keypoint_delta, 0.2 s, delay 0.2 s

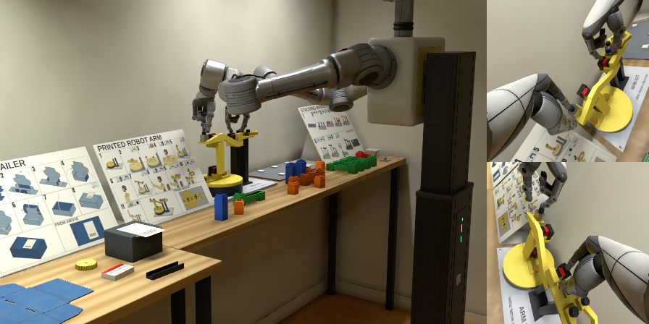R -28 365 2479, -2 100 -1, -100 -2 -8, 13, tips 15 30 134, 16 72 136, 7 47 80, -11 43 71. L -137 333 2304, -1 100 -3, 42 -2 -91, 11, tips 15 -31 135, 16 -69 135, 6 -47 80, -11 -44 71. Base. Camera 604, 0 20 98, 100 0 0

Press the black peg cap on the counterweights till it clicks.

R498511500511500502502502501t501500500i499505501m500500500r500500500 L499516501503499493499500502t500500500i500497501m500500500r500500500 B500500500
